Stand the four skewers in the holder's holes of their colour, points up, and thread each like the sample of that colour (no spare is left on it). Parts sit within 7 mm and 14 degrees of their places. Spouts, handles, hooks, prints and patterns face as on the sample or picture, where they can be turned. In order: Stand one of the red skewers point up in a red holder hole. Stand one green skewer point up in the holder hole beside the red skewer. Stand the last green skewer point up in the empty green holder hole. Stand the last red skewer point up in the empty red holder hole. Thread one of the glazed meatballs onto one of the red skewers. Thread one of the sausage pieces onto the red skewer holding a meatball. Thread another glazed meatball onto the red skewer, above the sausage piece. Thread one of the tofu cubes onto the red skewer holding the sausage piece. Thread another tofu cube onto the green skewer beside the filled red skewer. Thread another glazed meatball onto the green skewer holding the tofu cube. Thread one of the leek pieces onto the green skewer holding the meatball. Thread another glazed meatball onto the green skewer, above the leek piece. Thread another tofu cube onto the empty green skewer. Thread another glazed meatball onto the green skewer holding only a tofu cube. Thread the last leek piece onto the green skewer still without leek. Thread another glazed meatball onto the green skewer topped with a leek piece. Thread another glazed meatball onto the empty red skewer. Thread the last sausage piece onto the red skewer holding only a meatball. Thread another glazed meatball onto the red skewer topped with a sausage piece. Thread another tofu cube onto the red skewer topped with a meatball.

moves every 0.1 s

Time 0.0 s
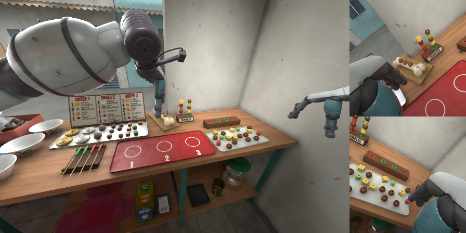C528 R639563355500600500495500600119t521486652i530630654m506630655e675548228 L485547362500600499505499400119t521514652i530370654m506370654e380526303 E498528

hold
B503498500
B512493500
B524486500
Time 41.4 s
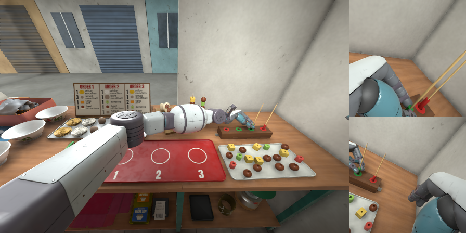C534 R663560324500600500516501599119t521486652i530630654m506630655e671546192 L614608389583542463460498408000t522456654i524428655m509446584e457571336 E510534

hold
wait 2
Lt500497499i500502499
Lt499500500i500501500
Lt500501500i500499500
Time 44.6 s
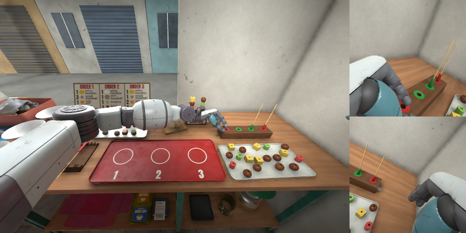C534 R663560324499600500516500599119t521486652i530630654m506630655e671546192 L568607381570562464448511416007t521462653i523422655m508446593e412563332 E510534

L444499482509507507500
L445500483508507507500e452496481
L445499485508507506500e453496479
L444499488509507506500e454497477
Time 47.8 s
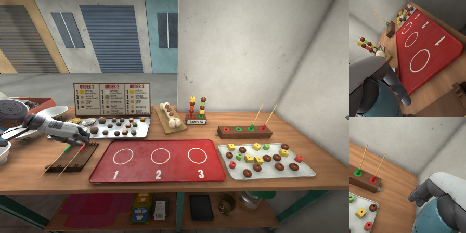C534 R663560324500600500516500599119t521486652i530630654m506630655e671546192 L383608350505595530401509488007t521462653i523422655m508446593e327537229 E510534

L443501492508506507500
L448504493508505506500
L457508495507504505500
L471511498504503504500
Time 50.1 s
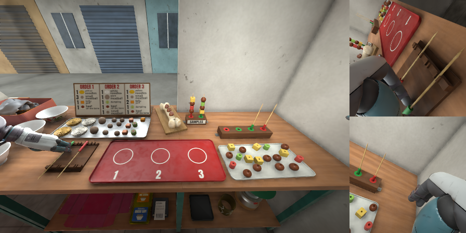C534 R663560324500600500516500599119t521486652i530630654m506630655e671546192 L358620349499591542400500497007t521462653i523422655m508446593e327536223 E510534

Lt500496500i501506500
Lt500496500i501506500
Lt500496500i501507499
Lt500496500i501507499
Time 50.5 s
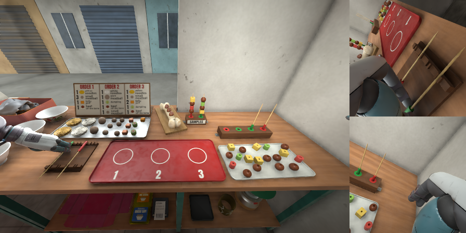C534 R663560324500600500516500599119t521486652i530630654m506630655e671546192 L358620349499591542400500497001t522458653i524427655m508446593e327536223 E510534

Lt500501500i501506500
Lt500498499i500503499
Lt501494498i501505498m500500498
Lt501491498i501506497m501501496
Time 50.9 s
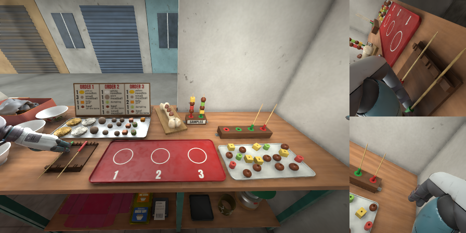C534 R663560324500600500516500599119t521486652i530630654m506630655e671546192 L358620349499591542400500497000t522458653i524429655m508446592e327536223 E510534

hold
Li501507498m500500496
Lm500500496
Lm500500496
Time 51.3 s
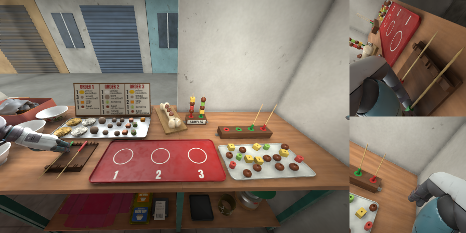C534 R663560324500600500516500599119t521486652i530630654m506630655e671546192 L358620349499591542400500497000t522457653i524429655m509446587e327536223 E510534

Lm500500496
hold
Lm500500496
L500498500
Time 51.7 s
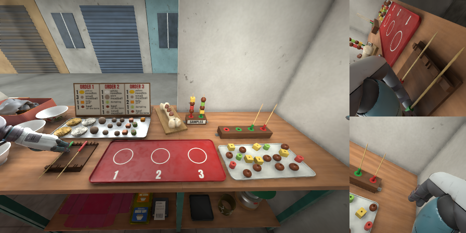C534 R663560324500600500516500599119t521486652i530630654m506630655e671546192 L358620349499591542400500497000t522457653i524429655m509446583e327536223 E510534

L500494500
L503488501t500495498i501506498m500499498
L509482502499499499500t500497499i501504499m500498499e500501499
L521481503497498498500m500499502e500502503
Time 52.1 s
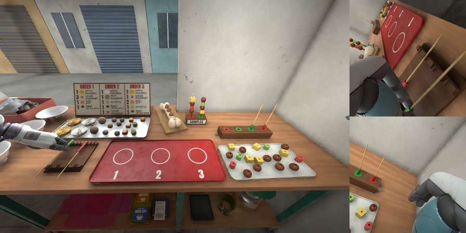C534 R663560324500600500516500599119t521486652i530630654m506630655e671545192 L359616349499591542400500497000t521457653i524430655m509445580e327536223 E510534

L534484505494496496500m500500504e500504508
L546489507492495495500
L552494508491494494500
L555495508491493493500
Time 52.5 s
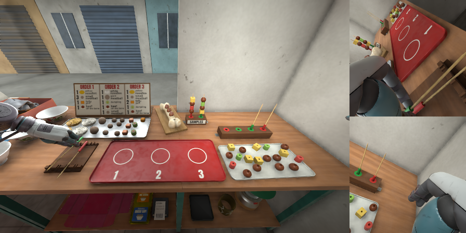C534 R663560324500600499516501599119t521486652i530630654m506630655e671546192 L376611352502595532401506490000t521458653i525429655m509445584e327538228 E510534

L555495508491493493500
L555494507491494493500
L556494507492494493500t501495499
L555495507491493493500t501494499i500505498
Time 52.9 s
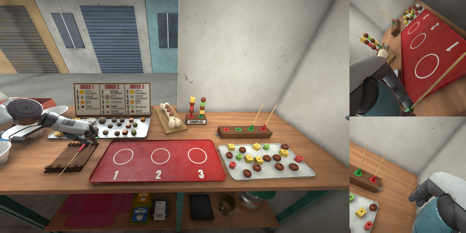C534 R663560324500600499516501599119t521486652i530630654m506630655e671546192 L398609354509597521403513480000t521457653i525429655m509445584e328540238 E510534

L556495508491493493500t501495499m500500499
L555495508491494493500t501495499
L555495508492494493500t501494498i501506498m500500498
L555495508492493493500t501493498i501507498m500499498
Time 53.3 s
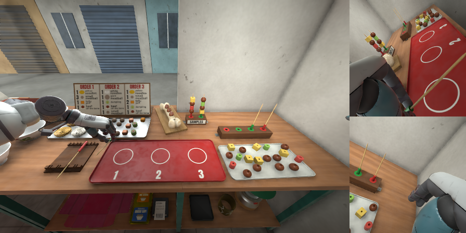C534 R663560324500600499516501599119t521486652i530630654m506630655e671546192 L420607357516598509407518469000t521457653i524429655m509445583e331544251 E510534

L555495507491493493500t501494498i501506498
L555495507491494493500m500499498e512508534
L555495508491494494500t501493498i501507498m500500498
L555495508492493494500
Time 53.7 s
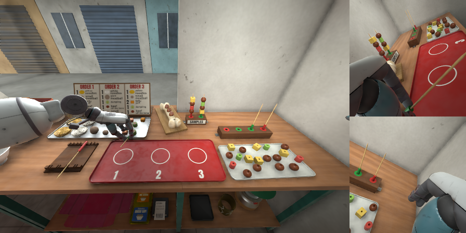C534 R663560324500600499516501599119t521486652i530630654m506630655e671545192 L443605360524597498412521458000t521457653i524430655m509444580e336548265 E510534

L555496507492493493500t502494499i501506499
L555495507492493493500i501506498
L555495507491493493500t502493498i501507498e520506535
L555495507491493493500t501493498m500500499e521503535
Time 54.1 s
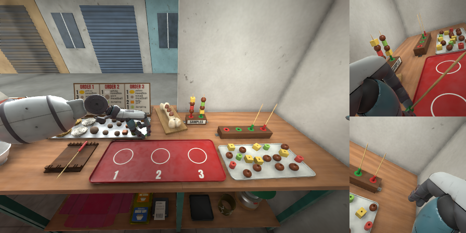C534 R663560324500600499516501599119t521486652i530630654m506630655e671545192 L466603363533594489418523447000t522457653i524430655m509445580e343552279 E510534

L554496507492493493500
L555496507492493493500
L555495508492493493500
L554496508491494493500e527503533
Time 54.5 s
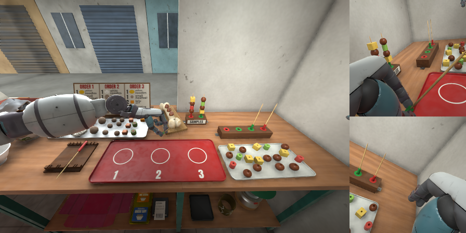C534 R663560324500600499516501599119t521486652i530630654m506630655e671545192 L488601366543589481426523437000t521457653i524430655m509445579e353554293 E510534

L554496507491494493500
L555496507491493493500
L555497507492493494500
L555497507492493494500e533499530
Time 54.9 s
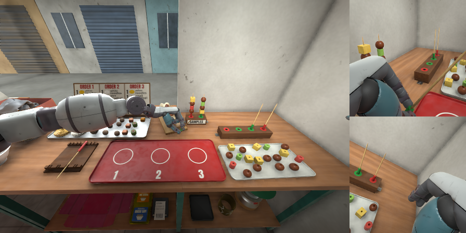C534 R663560324500600499516501599119t521486652i530630654m506630655e671545192 L510599369552581475433520428000t521457653i524430655m509445579e365555307 E510534

L554497507492493493500e535497529
L554496508491493493500
L554497508491493494500
L554497510491492494500
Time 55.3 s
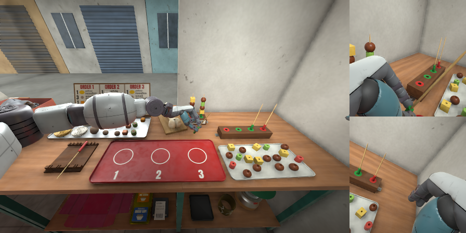C534 R663561324500600499516501599119t521486652i530630654m506630655e671546192 L533597372561573470442516420000t521457653i524430655m509445579e380555319 E510534

L554497513492492493500e541502524
L553497515492493493500e543503523
L553497516492493494500e544504521
L552497516491493494500e546507519
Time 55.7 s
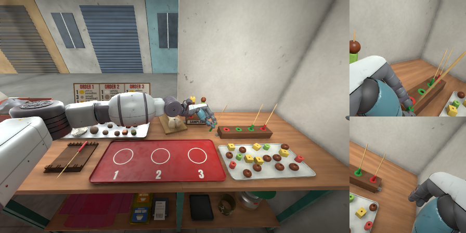C534 R663560324500600499516501599119t521486652i530630654m506630655e671545192 L554595377570563467451510414000t521457653i524430655m509445579e397556328 E510534

L553496517491492493500e546509516
L553497517491492493500e547512514
L553497516492492494500e548514512
L552499516492493494500e548516509
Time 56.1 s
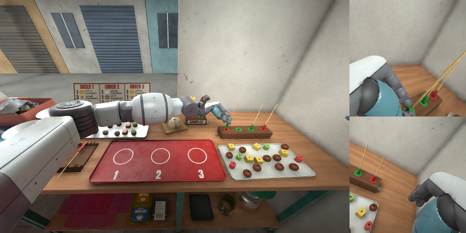C534 R663560324500600499516501599119t521486652i530630654m506630655e671545192 L576593383578552467460502409000t521457653i524430655m509445579e416560334 E510534

L550499516492493494500e549517507
L542503515493493495500e542516504
L531509511495495496500
L517513507497496497500
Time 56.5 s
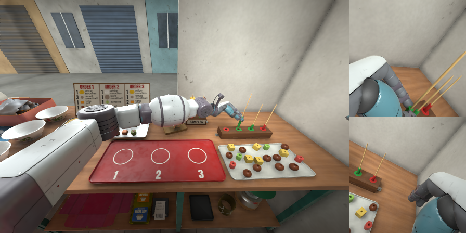C534 R663560324500600499516501599119t521486652i530630654m506630655e671545192 L592593388584544468466496406000t521457653i524430655m509445579e433565337 E510534

L506512504
L500509502t502495499i501505499m500500501
Lt501497499i500503499m500500503
Lm500501504
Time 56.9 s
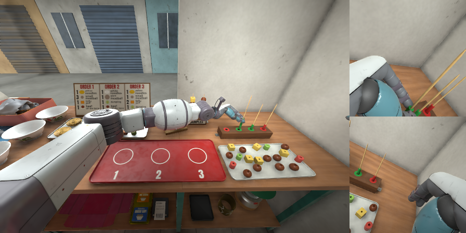C534 R663560324500600500516500599119t521486652i530630654m506630655e671546192 L596597389585542469468495405000t522457653i524429655m509445580e435569336 E510534

Lm500501504
hold
L500500501501500500500
L500502501502500500500
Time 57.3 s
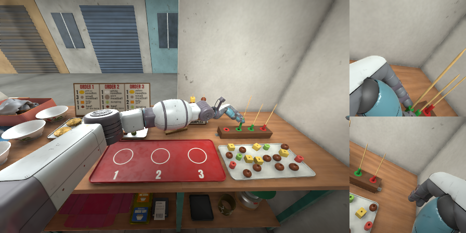C534 R663560324500600500516500599119t521486652i530630654m506630655e671546192 L596597389585542470468496405000t522458653i524429655m509446584e435569336 E510534

L500504500503500500500m500500501
L500507500503500500500
L500508500
L500508501501500500500
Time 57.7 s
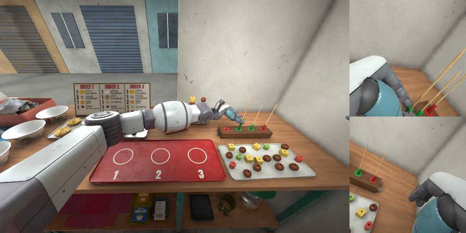C534 R663560324500600500516500599119t521486652i530630654m506630655e671546192 L596600389585543471468499405000t522458653i524429655m509446584e435572335 E510534

L500506500
hold
L500501500
hold
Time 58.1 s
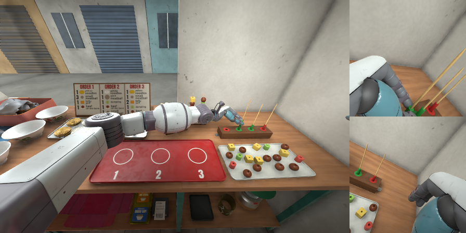C534 R663560324500600500516500599119t521486652i530630654m506630655e671546192 L596601389585543471468499405000t522458653i524429655m509446584e435573335 E510534

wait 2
L500503500
L500507500
L500514500
L500517500e501506498
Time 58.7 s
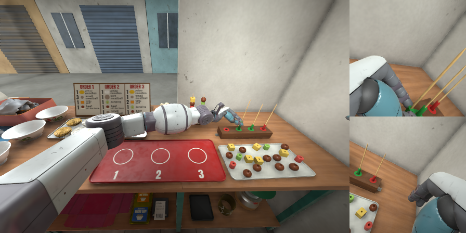C534 R663560324500600500516500599119t521486652i530630654m506630655e671546192 L596604389585543471468499405000t522458653i524429655m509446584e436574335 E510534

L500516500
L500511500
L500506499
hold
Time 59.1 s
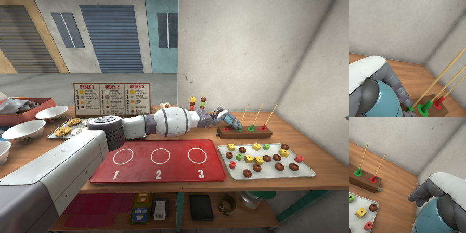C534 R663560324500600500516501599119t521486652i530630654m506630655e671546192 L596609389585543471468499405000t522457653i524429655m509446584e436576334 E510534

hold
hold
Lt500498500i500502500
Lt500501500i500501500
Li500499500
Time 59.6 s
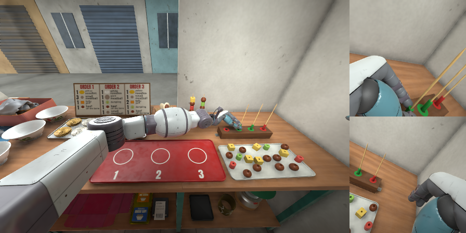C534 R663560324500600500516500599119t521486652i530630654m506630655e671546192 L596609389585543471468499405000t522458653i524429656m509446584e436576334 E510534

hold
Lt500501500i500498500
hold
Lt500504500i499496500
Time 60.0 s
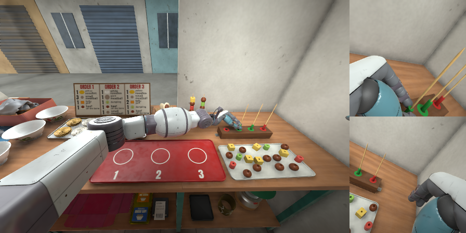C534 R663560324500600500516500599119t521486652i530630654m506630655e671546192 L596609389585543471468499405002t521459653i524427655m509446585e436576334 E510534

Li499495500m500500503
Lt500502500m500501504
Lm500500506
Lt500499500m500501504
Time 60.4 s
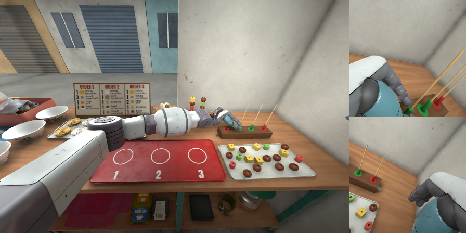C534 R663560324500600500516500599119t521486652i530630654m506630655e671546192 L596609389585543471468499405007t521462653i523423655m509446589e436576334 E510534

Lm500500503
Lm500499502
hold
hold
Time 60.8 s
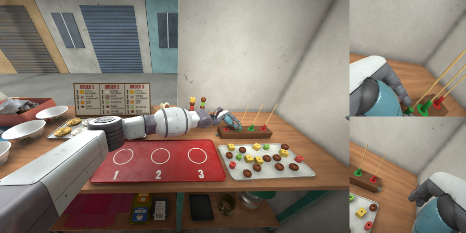C534 R663560324500600500516500599119t521486652i530630654m506630655e671546192 L596609389585543471468499405007t521462653i523422655m509446592e436576334 E510534

hold
L498500501m500500501
L494499502
L485498503
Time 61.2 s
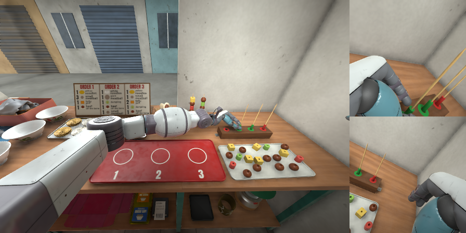C534 R663560324500600500516500599119t521486652i530630654m506630655e671546192 L595609390585543471468499405007t521462653i523422655m509445593e435576334 E510534

L476496503501501500500
L465496500503503502500e468479501
L458496491506505504500e460475500
L452498483508506506500e454474497
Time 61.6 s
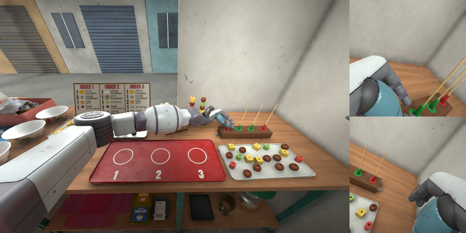C534 R663561324500600500516500599119t521486652i530630654m506630655e671546192 L585608390584545471466501406007t521462653i523422655m509445593e424570334 E510534

L449499476509507507500e450475493
L448498474510508508500e450472491
L448499472510508508500e452471489
L449499472510508508500e454470487
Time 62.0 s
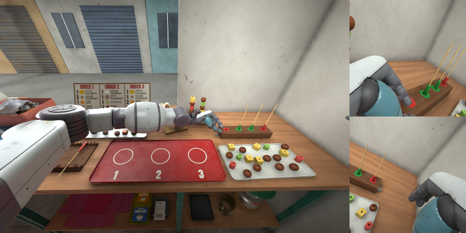C534 R663560324500600500516500599119t521486652i530630654m506630655e671546192 L562607380575559471457511411007t521462653i523422655m509445593e404561330 E510534

L449499473510508508500
L449500473510509508500
L448500475510509508500
L447499479510509508500e457478477
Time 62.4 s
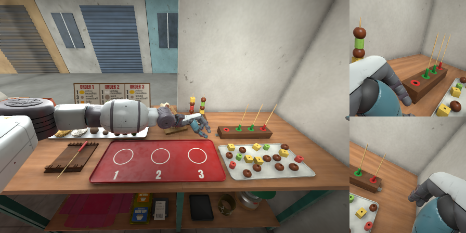C534 R663561324500600500516500599119t521486652i530630654m506630655e671546192 L541608370566570473446519418007t521462653i523422655m509445593e386552323 E510534

L445500483510508508500e458485474
L444499488510508508500e460492472
L443500491510508508500e460498469
L443499492509508508500e461502467
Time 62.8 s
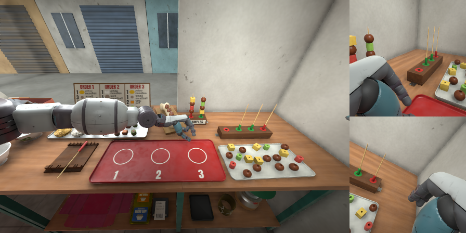C534 R663561324500600500516500599119t521486652i530630654m506630655e671546192 L521608365557579477437523425007t521462653i523422655m509445593e369547311 E510534

L443500493509508508500e463502466
L443500493510508508500
L443500493510509509500
L443500493510508509500
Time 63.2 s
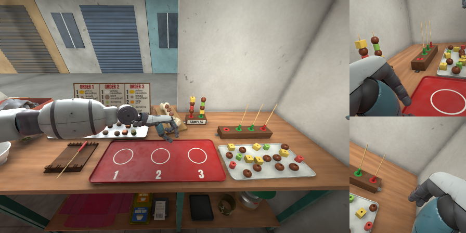C534 R663560324500600500516500599119t521486652i530630654m506630655e671546192 L495608361544588484427526437007t521462653i523422655m509445593e355548297 E510534

L443500493510508508500e470498462
L442500493510508508500e473497462
L442500493510508508500e475495462
L442500494510508508500
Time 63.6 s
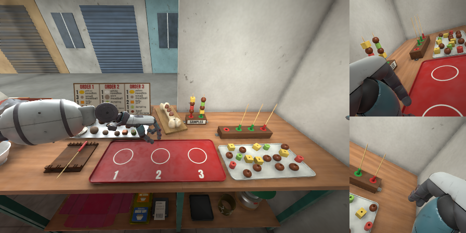C534 R663560324500600500516500599119t521486652i530630654m506630655e671546192 L472608359533594493418525449007t521462653i523422655m509445593e344547281 E510534

L443501493509508508500
L443500493509508508500
L442500493510508508500
L442501493510508508500
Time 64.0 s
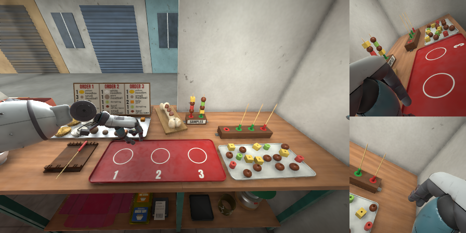C534 R663560324500600500516500599119t521486652i530630654m506630655e671546192 L449608356523597504411523461007t521462653i523422655m509445593e336546265 E510534

L442500493510507508500
L442501493510507509500
L442501493510507509500
L443501492509508508500
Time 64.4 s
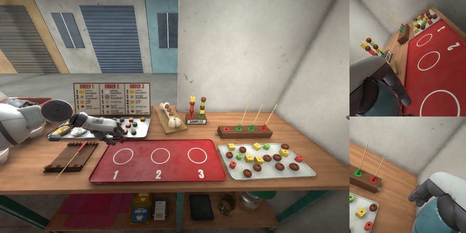C534 R663560324500600500516500599119t521486652i530630654m506630655e671546192 L425608353514598516405518474007t521462653i523422655m509445593e330543249 E510534

L443501493509508508500
L442501493510507508500
Re499499500 L442501493510507508500e494497465
L442501492510507508500
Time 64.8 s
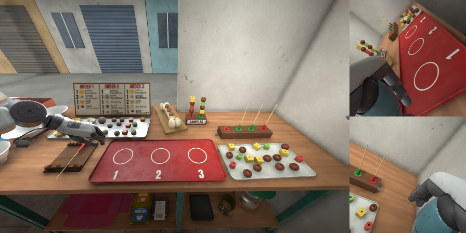C534 R663560324500600500516500599119t521486652i530630654m506630655e671546192 L402608350506596529402510486007t521462653i523422655m509445593e328541234 E510534

L443501493510507508500
L448505494508507508500
L458508497507505506500
L472511499505504504500
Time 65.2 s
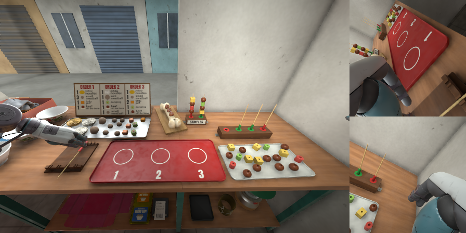C534 R663561324500600500516500599119t521486652i530630654m506630655e671546192 L381610349500592540400502496007t521462653i523422655m509445593e327541223 E510534

L485511501
L495508501
L499505501500500501500
hold
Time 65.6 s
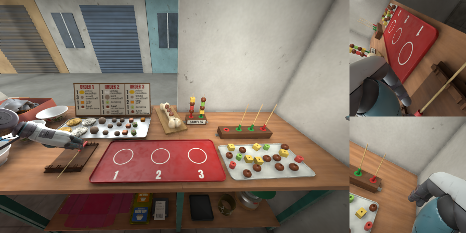C534 R663561324500600500516500599119t521486652i530630654m506630655e671546192 L377613349500591542400501497007t521462653i523422655m509445593e327541222 E510534

hold
hold
L500503501
L499508502500499500500
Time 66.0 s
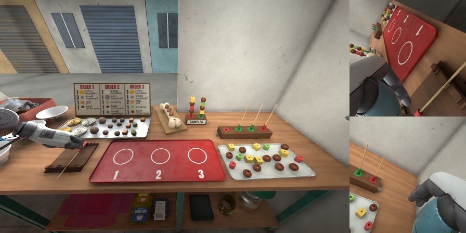C534 R663561324500600500516500599119t521486652i530630654m506630655e671546192 L377614349499591542400500497007t521462653i523422655m509445593e327541222 E510534

L499513503
L499515503500499500500
L499513502
L500510502
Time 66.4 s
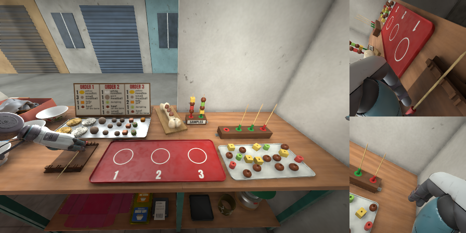C534 R663561324500600500516501599119t521486652i530630654m506630655e671546192 L377619350499591542400500496007t521462653i523422655m509445593e327541224 E510534

L500505501
hold
hold
Li500500499
Lt500497500i501505499
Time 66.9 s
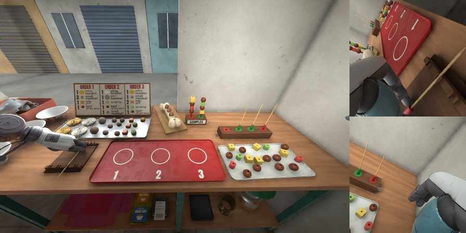C534 R663561324500600500516500599119t521486652i530630654m506630655e671546192 L377620350499591542400500496007t521462653i523422655m509445593e327541225 E510534

Lt500495500i501506500
Li500504500
Lt500496500i500505500
Lt500501500i501505500
